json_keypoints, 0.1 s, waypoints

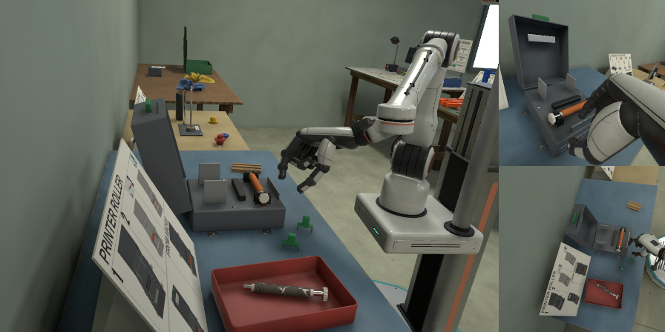R 521 253 126, 46 13 -88, 65 -73 23, 25, tips 22 33 176, 22 97 178, 9 61 105, -14 57 94, -30 56 84. Camera 756 1184 527, -12 -92 -37, -99 10 7
{"arm": {"points": [465.7, 236.9, 230.9, 506.5, 269.2, 120.5, 535.6, 236.4, 130.8], "thumb": [21.5, 32.9, 176.4], "index": [21.9, 97.0, 177.9], "middle": [8.8, 61.4, 105.1], "ring": [-13.7, 57.0, 93.5], "little": [-30.0, 55.5, 84.1]}}

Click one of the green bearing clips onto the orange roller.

{"arm": {"points": [446.1, 249.6, 219.6, 500.2, 274.3, 114.2, 516.4, 248.5, 121.1], "thumb": [22.0, 40.2, 174.9], "index": [22.5, 90.0, 176.7], "middle": [8.8, 61.9, 103.3], "ring": [-13.7, 56.9, 91.6], "little": [-29.8, 55.6, 82.7]}}
